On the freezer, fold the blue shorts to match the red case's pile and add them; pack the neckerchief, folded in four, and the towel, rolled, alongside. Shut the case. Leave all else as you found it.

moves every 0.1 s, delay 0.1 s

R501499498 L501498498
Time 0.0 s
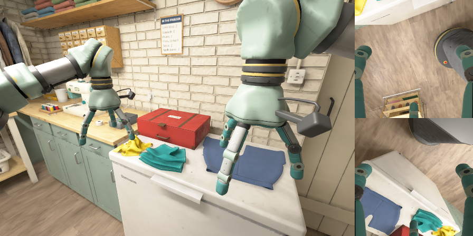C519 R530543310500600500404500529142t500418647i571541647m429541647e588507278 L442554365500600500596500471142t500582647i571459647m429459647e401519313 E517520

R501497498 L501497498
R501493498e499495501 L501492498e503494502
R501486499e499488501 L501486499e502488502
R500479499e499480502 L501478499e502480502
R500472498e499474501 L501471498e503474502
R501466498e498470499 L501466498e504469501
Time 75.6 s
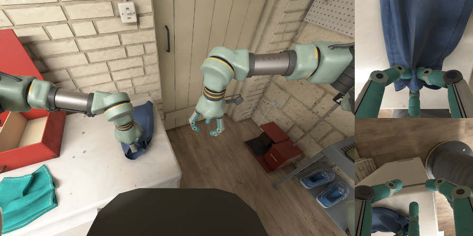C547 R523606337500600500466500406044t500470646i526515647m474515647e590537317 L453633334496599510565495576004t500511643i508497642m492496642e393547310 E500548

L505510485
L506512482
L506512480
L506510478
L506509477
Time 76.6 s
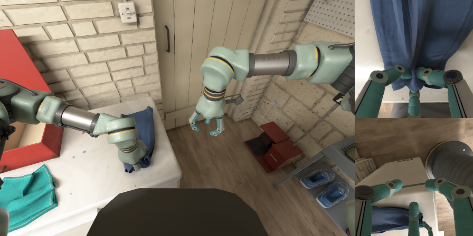C547 R523606337500600500466500406044t500470646i526515647m474515647e590537317 L457641318496599510565495576004t500511643i508497642m492496642e395555312 E500548

L506507479
L505507483
L504506487i477512483
L502504491t500489494i484508490m516508490
Lt500500501i498500499m502500499
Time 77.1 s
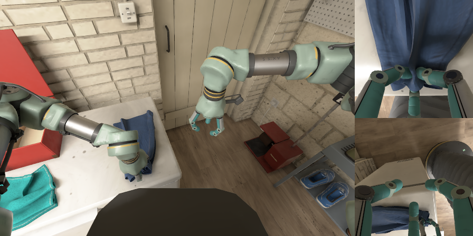C547 R523606337500600500466500406044t500470646i526515647m474515647e590537317 L459644311496599510565495576004t500511643i508497642m492496642e397559313 E500548

Lt500509503i508494504m492494504
Lt500510503i510492504m490493504
Lt500510503i511492504m490493504
Lt500510503i511492503m492495502
Lt500509503i510493503m496498501
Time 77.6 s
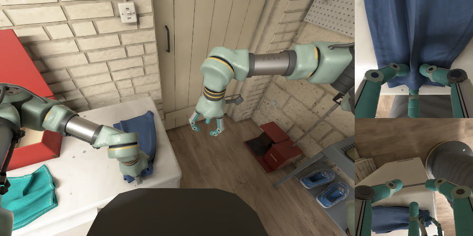C547 R523606337500600500466500406044t500470646i526515647m474515647e590537317 L460645311496599510565495576025t500520646i517491646m482489647e398559313 E500548

Lt500510502i510493502m497498500
Lt500509501i509494502
hold
Li504497501
Lt500505500i504497500m497499500
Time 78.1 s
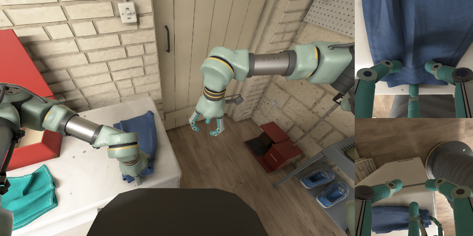C547 R523606337500600500466500406044t500470646i526515647m474515647e590537317 L460644311496599510565495576043t500531647i527484648m478487647e397559313 E500548

Lt500504500
Lt500505500i505497500m496498500
Lt500503500i504498500
Lt500505499i505497499m496497499
Lm497498500
Lt500505499i506497500m495497500
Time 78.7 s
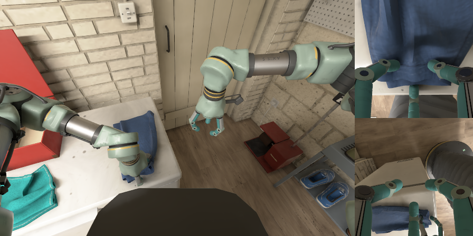C547 R523606337500600500466500406044t500470646i526515647m474515647e590537317 L459645311496599510565495576051t500535647i530482647m474485647e398559313 E500548

hold
Lt500505500i506497500m493496500
Lt500501500i504498500m493496500
Lt500501501i505497500m491495501
Lm492496501
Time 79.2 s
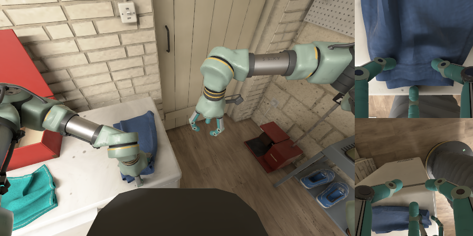C547 R523606337500600500466500406044t500470646i526515647m474515647e590537317 L459645311496599510565495576064t500541646i537479646m468482646e398559313 E500548

Lm493496501
Li501499500
L500499499m494497501
L500492498t500497499i497501500m502501500
L500483497t500493499i492505499m508505499
L500472497t500490498i488507498m514508497
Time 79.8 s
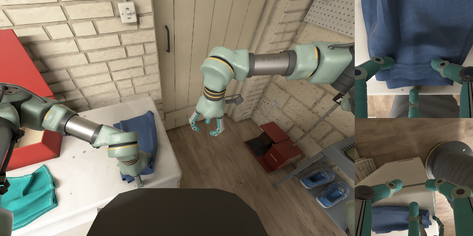C547 R523606337500600500466500406044t500470646i526515647m474515647e590537317 L459644311496599509565495576070t500540647i539477646m463479647e397559313 E500548

L499464497t500489498i486508497m515509496e495473499
Re498501501 L495460497499500500500t500504501i501499501m496498501e491469495
L491460496498500499500t500506502i504498502m493496503e484469490
L483461495497500499500m492495503e477471483
L476462493496500499500t500500501i500500501m499499501e468472476
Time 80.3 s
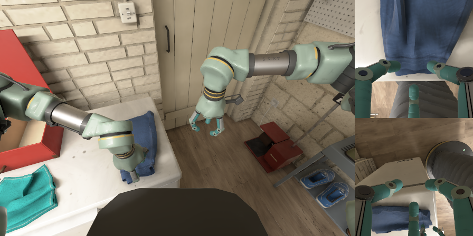C547 R523606337500600500466500406044t500470646i526515647m474515647e590537317 L458631310497600509564495576054t500535646i530482646m471483646e394549312 E500548

L467464491496500499500t500499500e460474467
L460467490496500498500t500497500i497502500m502501500
L455472489496500499500t500495499i495503499m506503499
L453476489496500499500t500497500i498501500m502501500
L458482490497500499500t500495499i495503499m506503499
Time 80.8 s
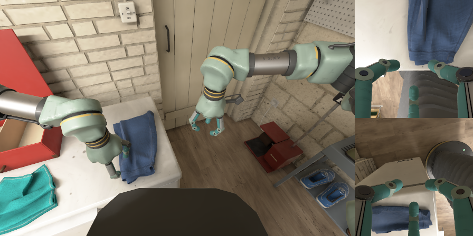C547 R523606337500600500466500406044t500470646i526515647m474515647e590537317 L445617307499600504564498576052t500534647i529483647m470483647e378538297 E500548

L466487491497500499500t500501500i501500500m499500500
L479492494t500501500
hold
L497498499
hold
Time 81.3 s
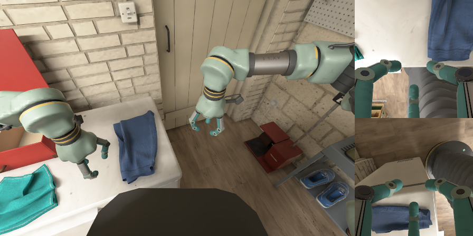C547 R524606337500600500466500406044t500470646i526515647m474515647e591537317 L432612304501600500564500577049t500533646i528484646m472484646e367537282 E500548

hold
hold
B500500504
B499502516
B498505534
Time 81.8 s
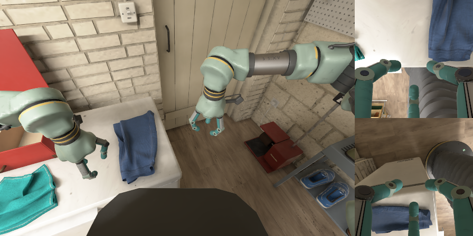C547 R523606337500600500466500406044t500470646i526515647m474515647e590537317 L431612304500600500564500576050t500533646i529484646m472484646e367537282 E500548

B498507550
B497509561
B497510567
B497510567
B497508561
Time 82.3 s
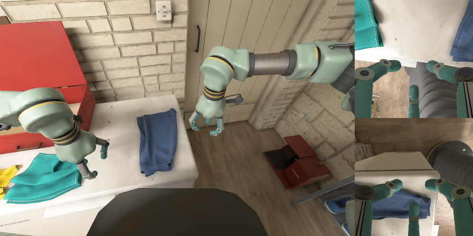C547 R523606337500600500466500406044t500470646i526515647m474515647e590537317 L431612304500600500564500577050t500533646i529484646m472484646e367537282 E500548

B497507550
B498505535
B499502517
hold
hold
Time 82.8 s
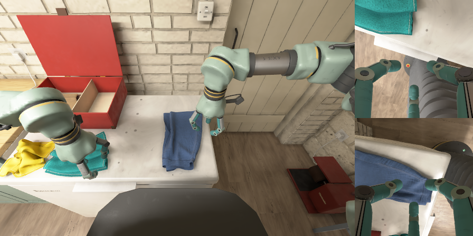C547 R524606337500600500466500406044t500470646i526515647m474515647e592537317 L432612304501600500564500576050t500533646i529484646m472484646e368537283 E500548

hold
hold
hold
hold
hold
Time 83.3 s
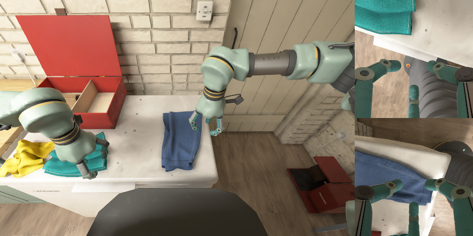C547 R523606337500600500466500406044t500470646i526515647m474515647e590537317 L431612304500600500564500576050t500533646i529484646m472484646e367537282 E500548

hold
R501500497500498501500 L509499503500498500500
R499500495500495501500 L518499506500496499500m501500500
R498502492501491502500 L529501511500494498500i499500500m501500500
R497504491501489503500i501500500 L538502515499492497500m500500501
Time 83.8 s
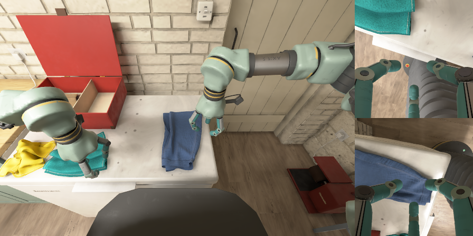C547 R523606336499600500468500405044t500470646i526515647m474515647e591537317 L433612305501600500563500578050t500533646i529484646m472484646e368537284 E500548

R496508489501486504500 L544504517499490496500m500500501
R495510488501485504500 L547507518499489496500m501500500
R495514488501484504500 L547509518499489496500t500499500m501500499
R494516488502484504500 L545512517500488496500
R493519488502484504500 L543513516500488496500
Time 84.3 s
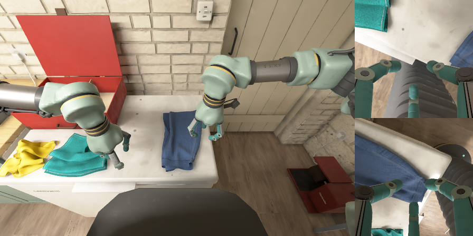C547 R521610332495600501486500401045t500470646i527515647m474515647e592540317 L450614312505600499552499585048t500533646i528484646m473484647e380540299 E500548

R493520488501484504500t500499500 L541515514500488496500m500501500e532516527
R492523489501484504500 L539517512499488495500t500497499i496503499m505503499
R492524489501484504500 L537518510499488495500t500501500i501500500m499500500
R492526489501484505500 L535520509499488495500t500497499i496502499m503502499
R492526490501484504500 L533521508500489496500t500501500i500500501m500500501
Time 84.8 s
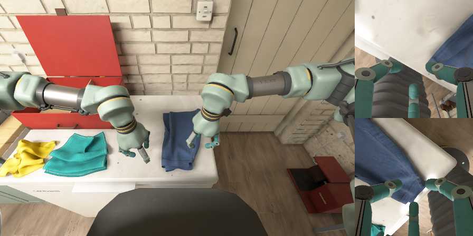C547 R518619328489599501509502400045t500469646i527515647m474515647e592546317 L467621318511599499536497593044t500530646i526485646m475485646e393547310 E500548

R492528490501487504500 L531524506500491497500t500500501i500500501m499499501
R492530490501491502500 L529526505t500501501
R491533491 L526530503
R491534492 L522533502
R493531493 L517531501
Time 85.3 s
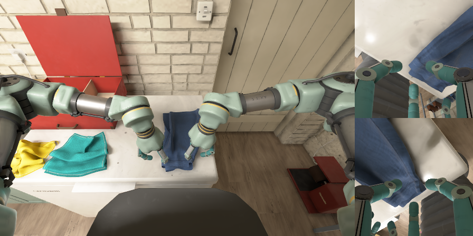C547 R514631324485599500526504403045t500469646i527515647m474515647e591555318 L480632322515599500526496597046t500531647i527485647m474485647e403557316 E500548

R494526495 L512526500
R495521496 L508520499
R496517497 L505516499
R498512498 L503511499
R499508499 L501508499
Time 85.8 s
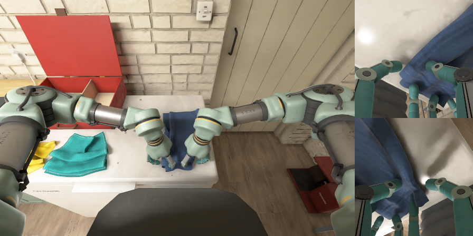C547 R512643323485599500526504403045t500469646i527515647m474515647e587564318 L485643322515599500526496597046t500531647i527485647m473484647e409565318 E500548

hold
hold
Li501499500
Ri501501501
R499501499500500501500
Li501499501
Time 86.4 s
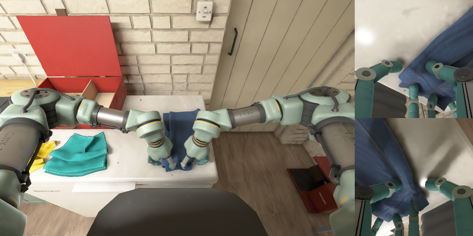C547 R511644323485599500526504403045t500469646i526515646m474515647e587565319 L485644322515599500526496597046t500531647i526485646m473484647e409567318 E500548

R499501499t500503500i497498500m504497499 L500501499t500497499i498501500m503502499
Rt500508498i490494497m512493496 Lt500491497i491505497m511507496
Rt500514495i483490493m519489492 Lt500486495i484510494m518511493
Rt500513496i484491494 Lt500486495i483510493m517510492
Rt500505499i495497499m507497498 Lt500492498i491505497m510505496
Rt500497503i505503504m496503504 Lt500500502i502499502m499499502
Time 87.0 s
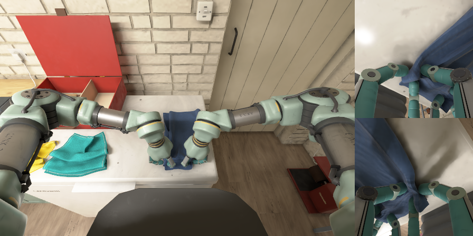C547 R511645323484599500526504403015t500481643i513507641m488507641e587565318 L485645322515599500526496597017t500519643i514492641m487493641e410567318 E500548

R500499498t500496503 Lt500505504i508495505m493496505
R499499499t500497502m495503503 L500499499
Rt500497501i504502502m495503502 Lt500504502i506497503m494496503
R498500499t500498502i503502502m494503503 Li503498502m495497503
Rt500498502m494503503 L501500499t500503502m495496503
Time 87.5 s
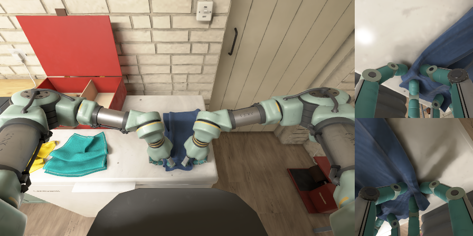C547 R511645323484599500526504403023t500479645i518510645m485509644e587565318 L485645322515599500526496597024t500520645i518490645m484491644e409567318 E500548

Rt500501500i498499499m501500500 Lt500499500i498501500m500500501
R499501499t500509496i488493495m512494495 Lt500490496i488507495m511506495
Rt500515493i480489490m519489490 Lt500482491i479512488m520512488
R499501499t500512495i484491492m515491492 L500500499500499500500i481511489m519511489
Rt500505499i494497498m506496498 Lt500492497i490505495m510506495
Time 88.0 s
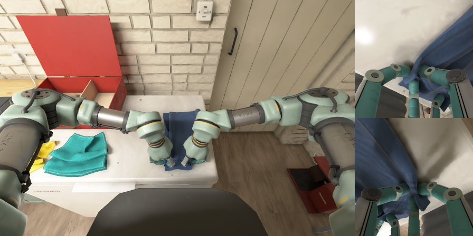C547 R511645323484599500526504403008t500486643i510505642m491505642e587566318 L486645322515599500526496597008t500513643i510494642m491495642e410567318 E500548

Rt500497502i502502502m498502502 Lt500498501i495502499m505502499
Rt500496503i504503503m497503503 Lt500500501i498500500m501500500
Rt500497502i503502502 Lt500499501m502501500
Rt500497502i503502502m497502502 L500500499t500499501i498500500m501500500
R499500499t500496502i504502502m495503503 Lt500498500i497501499m502501499
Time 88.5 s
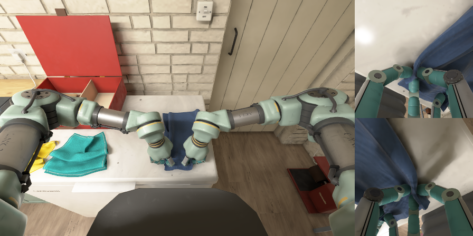C547 R510645323484599500526504403010t500486644i512507645m491505644e587566318 L486645322515599500525496597007t500512644i511495643m491495643e409567318 E500548

Rt500501500i497499499m501500500 L501500499t500493497i490505496m509505496
Rt500505498i491495496m507496497
R499500499t500508496i487493493m510494494 Lt500495498i492504497m507504497
R499500499t500509496i487493493m512493493 Lt500493497i491505495m509505495
R499500499t500513494i483490489m517491489 Lt500490495i487507492m513507492
R499500499t500516491i479488485m520489485 Lt500487493i483509489m516509489
R499500499t500519489i475486481m524487481 Lt500481489i476513482m523513482
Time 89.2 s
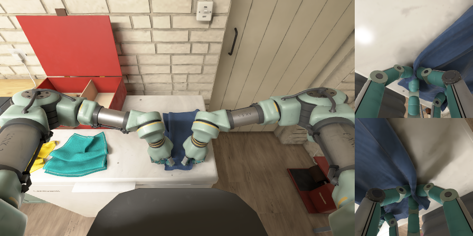C547 R510645323484599500526504403003t500489644i509505644m493504643e586566319 L486645322515599500525496597004t500510644i510496644m492496643e410567318 E500548

Rt500519488i475486480m524486480 Lt500480488i475513481m524514481
R499500499 L501501499i475513480m524514480
Rt500519488i474486480
R498500499m524486480 Lm525515480
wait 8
L500500498
R500497499 L500497499
R501492500 L500493499
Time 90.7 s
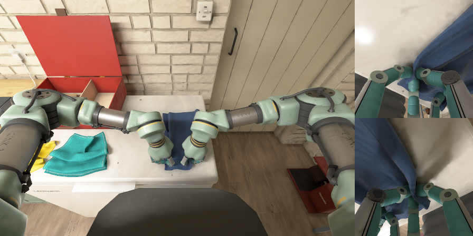C547 R509645323484599500526504403003t500490643i509505644m493504643e585566319 L486645322515599500525496597003t500510644i509495644m493495643e410567318 E500548

R501486501 L500487501
R502481503 L499481502
R502477504 L499477504
R503476505 L498475505e498481502
R503476506e503482501 L499476507
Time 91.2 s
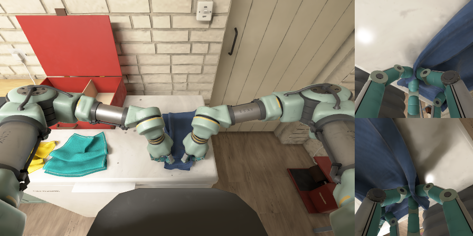C547 R510640324484599500526504403003t500490644i509504644m493503643e587562319 L486640323515599500525496597003t500510644i510496644m493495643e409564318 E500548

R502477508e502483501 L499478508
R501483506e501486501 L499484506
hold
hold
L500498499
